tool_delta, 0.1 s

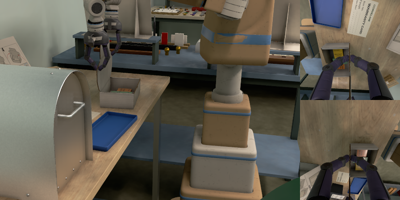R -166 406 1782, -2 99 -14, 99 0 -12, 0, tips 0 -7 145, 0 7 146. L -192 406 1525, 1 99 14, -100 0 8, 0, tips 0 6 145, 0 -8 146. Base. Camera 580, 1 33 94, 100 -2 0

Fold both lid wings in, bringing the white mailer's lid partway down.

R500503500500500514501t500514493i500479488 L500496500500500486500t500487493i500521489 B500500500
